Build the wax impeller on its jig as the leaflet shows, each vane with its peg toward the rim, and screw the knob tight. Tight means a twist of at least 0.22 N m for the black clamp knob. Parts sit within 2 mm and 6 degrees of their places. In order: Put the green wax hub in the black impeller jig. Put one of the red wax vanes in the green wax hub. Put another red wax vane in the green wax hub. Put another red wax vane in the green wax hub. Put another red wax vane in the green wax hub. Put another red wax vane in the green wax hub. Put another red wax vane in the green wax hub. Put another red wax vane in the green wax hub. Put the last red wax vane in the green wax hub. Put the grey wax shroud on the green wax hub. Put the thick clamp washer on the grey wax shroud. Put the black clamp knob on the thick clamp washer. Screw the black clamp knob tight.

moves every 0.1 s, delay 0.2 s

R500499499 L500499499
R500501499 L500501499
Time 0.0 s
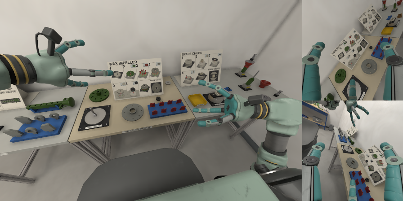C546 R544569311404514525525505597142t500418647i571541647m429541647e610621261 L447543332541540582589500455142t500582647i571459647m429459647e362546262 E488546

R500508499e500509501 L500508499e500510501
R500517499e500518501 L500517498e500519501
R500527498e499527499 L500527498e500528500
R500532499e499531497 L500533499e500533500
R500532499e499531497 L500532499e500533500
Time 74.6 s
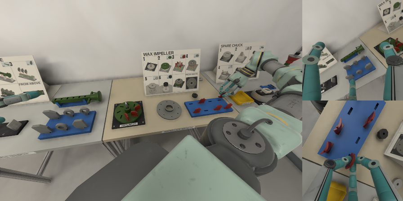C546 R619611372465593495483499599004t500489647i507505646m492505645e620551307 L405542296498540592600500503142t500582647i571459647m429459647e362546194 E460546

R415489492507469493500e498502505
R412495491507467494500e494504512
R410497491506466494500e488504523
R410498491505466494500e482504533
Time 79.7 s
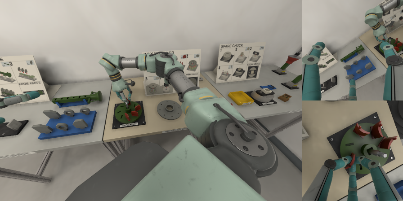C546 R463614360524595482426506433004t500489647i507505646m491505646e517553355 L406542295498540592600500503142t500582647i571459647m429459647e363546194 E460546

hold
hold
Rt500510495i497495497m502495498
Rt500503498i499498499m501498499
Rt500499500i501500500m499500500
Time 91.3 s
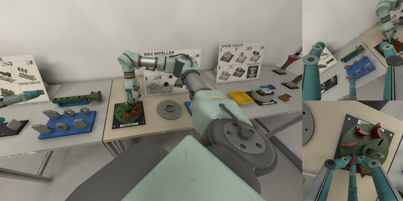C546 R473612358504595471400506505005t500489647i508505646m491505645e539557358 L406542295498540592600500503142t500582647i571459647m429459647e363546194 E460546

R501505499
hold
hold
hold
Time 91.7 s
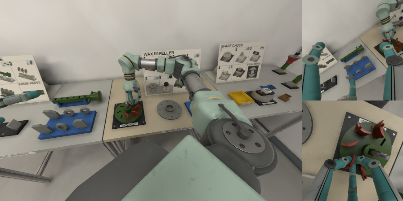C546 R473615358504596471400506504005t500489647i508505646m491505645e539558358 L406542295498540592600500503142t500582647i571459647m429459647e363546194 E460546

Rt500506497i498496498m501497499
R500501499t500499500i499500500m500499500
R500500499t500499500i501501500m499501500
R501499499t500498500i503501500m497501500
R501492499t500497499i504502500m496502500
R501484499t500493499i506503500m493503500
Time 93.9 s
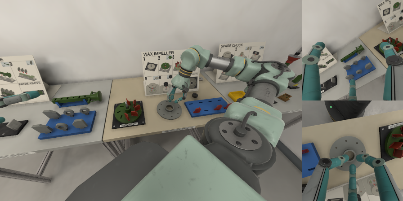C546 R532602351477596484418489556022t500481647i517509646m484509647e610551324 L405542296498540592600500502142t500582647i571459647m429459647e363546194 E460546

R565502491489545504500
R546503493491534503500
R531503495493523502500
R523503496494517501500e506511482
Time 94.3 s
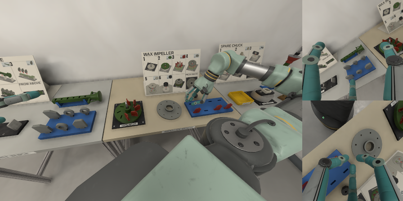C546 R559603348464593491456492590022t500481647i517509646m484509647e624548298 L405542296498540592600500502142t500582647i571459647m429459647e362546194 E460546

R521503497495514501500e504531485 Le500501501
R517506497496512501500e503542488
R512510498e501535493
R507512498e500523496
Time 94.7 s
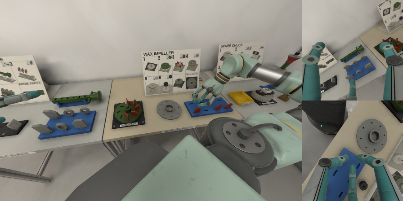C546 R568604347460592493478498597022t500481647i517509646m484509647e626551290 L405542296498540592600500503142t500582647i571459647m429459647e363546195 E460546

R503509498e499511500
Re500505499
hold
hold
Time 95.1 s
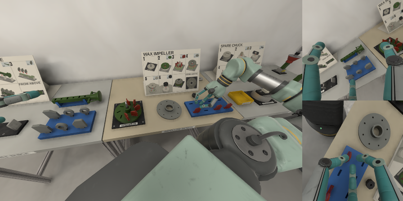C546 R571607347459591494484500599022t500481647i517509646m484509647e626560288 L405542296498540592600500502142t500582647i571459647m429459647e362546195 E460546

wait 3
R499498499
hold
hold
R499498499
hold
hold
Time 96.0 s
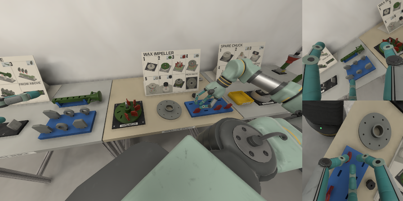C546 R571608347459591494484500599022t500481647i517509646m484509647e627560288 L405542296498540592600500503142t500582647i571459647m429459647e362546195 E460546

R499503499500501500500e499508501
R499509499e498515501
R500517498e498519499
R500523498e498517499
R500524498e498513500
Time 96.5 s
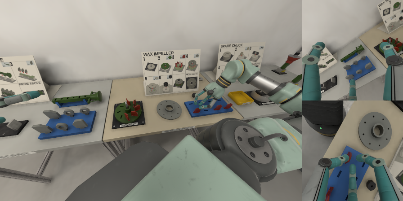C546 R571609347459591494485500599022t500481647i517509646m484509647e626562288 L405542296498540592600500503142t500582647i571459647m429459647e362546195 E460546

R500520499e499510499
R500513499
hold
hold
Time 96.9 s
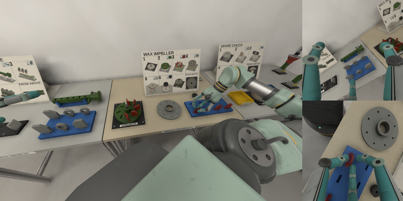C546 R570616346459591494485500599022t500481647i517509646m484509647e626566288 L405542296498540592600500503142t500582647i571459647m429459647e362546195 E460546

hold
hold
Rt500504500i497498500m504498500
Rt500505500i496498500m504497500
Rt500505500i496498500m505497500
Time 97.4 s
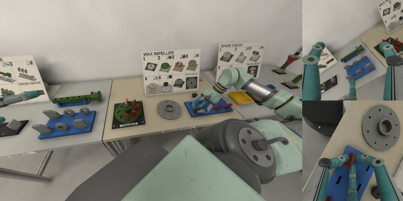C546 R571618347459591494485500599022t500481647i517509646m484509647e626567288 L405542296498540592600500503142t500582647i571459647m429459647e362546195 E460546

Rt500505500i496498500m505497500
Rt500505500i496498500m505497500
Rt500505500i496498500m505497500
Rt500501499i499499499m502499499
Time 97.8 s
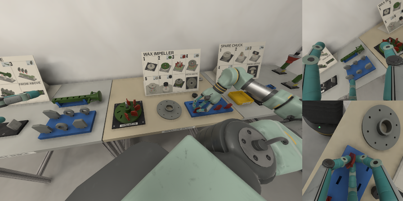C546 R571618347459591494485500599010t500487647i512507647m489506647e626567288 L405542296498540592600500503142t500582647i571459647m429459647e362546195 E460546

Rt500504497i496497497m505496496
Rt500508496i492494495m509494494
Rt500510495i490493494m511493493
R500497498i492494495
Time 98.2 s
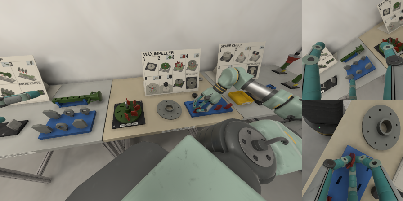C546 R571618347459591494485500599006t500488647i510506646m491505647e626567288 L405542296498540592600500503142t500582647i571459647m429459647e362546195 E460546

R500491499m507493495
R499482499501498500500i494494496m506492495
R493470500506489500500
R484461501512477500500
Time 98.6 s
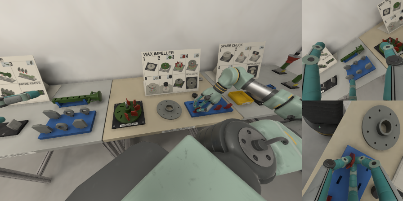C546 R571617346459591494485500599003t500489647i508506645m494505646e626567287 L405542296498540592600500503142t500582647i571459647m429459647e362546195 E460546

R470465502519463499500e496487521
R458473503524454498500e492491529
R449483504525451497500m505491495
R445488505525451496500
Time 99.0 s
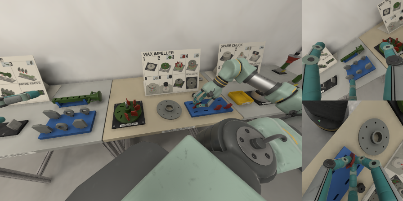C546 R567608347460592495468491594003t500488647i508506645m494505646e626563290 L405542296498540592600500503142t500582647i571459647m429459647e362546195 E460546

R444490505524452496500
R444490505523452495500t500510495i495493497
R444490505523451494500
R443490505523450493500
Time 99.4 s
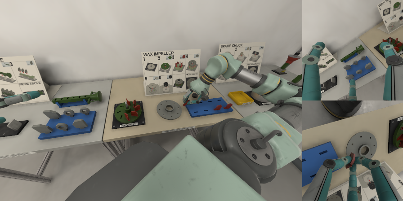C546 R550604350466594501422471556003t500488647i508505645m494505645e622561302 L405542296498540592600500503142t500582647i571459647m429459647e362546195 E460546

R443491505523448492500
R443490504523446491500i496494496m504491496
R444491502522445490500
R445490501521444489500
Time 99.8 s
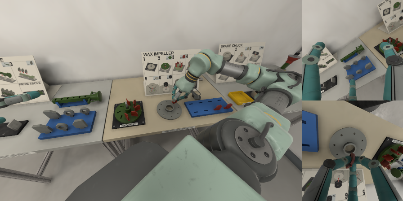C546 R533602352471596507404471501003t500488647i508505646m494505645e614555317 L405542296497540592600500503142t500582647i571459647m429459647e362546195 E460546

R446491499520444488500
R446491497520444488500e444483546
R447491494519444487500e441478542
R447490492519445486500i497494497e438476539
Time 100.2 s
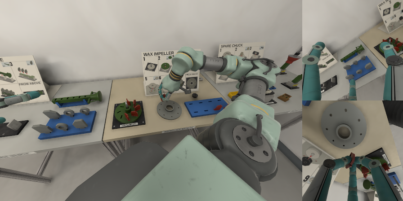C546 R516599353477596513419488442003t500488647i508505645m493505646e601551333 L405542296497540592600500503142t500582647i571459647m429459647e363546194 E460546

R449490490518445484500e434474535
R449490488517445483500e431473531
R450491486516444482500e430472526
R451491484515444482500e429471520
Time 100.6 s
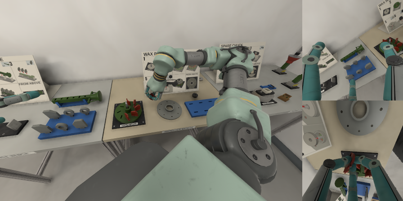C546 R502597352481596519458509410003t500488647i508505645m493505646e583544346 L405542296498540592600500503142t500582647i571459647m429459647e363546194 E460546

R452491481514444481500e427468514
R452491479513444480500t500511494i498493497m503491496
R452491478512444479500
R453491477512445478500
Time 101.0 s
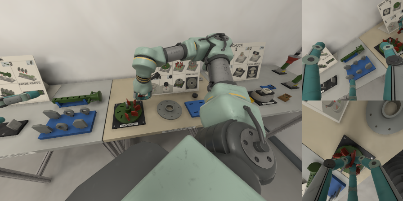C546 R486594348488596525525528407003t500488647i508505645m493505646e562535353 L405542295497540592600500503142t500582647i571459647m429459647e363546194 E460546

R453491477511445477500
R454493477510445477500
R455503478509447477500
R459517479507452478500
